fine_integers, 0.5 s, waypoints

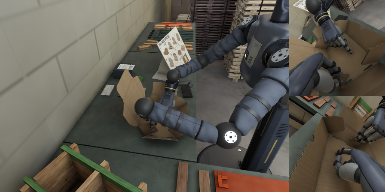R 483 110 825, 1 7 -100, 24 97 7, 0, tips 33 78 95, 32 110 121, 6 40 64, -10 38 59, -22 37 55. L 549 256 883, 1 1 -100, 4 100 1, 0, tips 15 -38 124, 24 -52 125, 6 -49 125, -10 -43 56, -22 -41 51. Base. Camera 454 912 1528, 16 -80 -58, -99 -17 -4
48310,10951,82525,3724,31148,1157,0,3265,7810,9466,3212,10972,12109,576,4032,6410,-960,3778,5874,-2219,3731,5468,54889,25629,88302,623,31292,84,0,1518,-3751,12390,2402,-5183,12530,640,-4910,12462,-986,-4272,5604,-2210,-4146,5083,0,0,0

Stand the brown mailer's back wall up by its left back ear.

48536,10467,81504,3830,31157,468,0,3330,7848,9461,2405,9678,12517,574,4034,6401,-944,3729,5905,-2186,3715,5539,54131,25749,86068,635,31411,59,0,1759,-5409,11802,2185,-4397,12214,565,-4325,12185,-994,-4288,5590,-2146,-4073,5141,-2,0,1
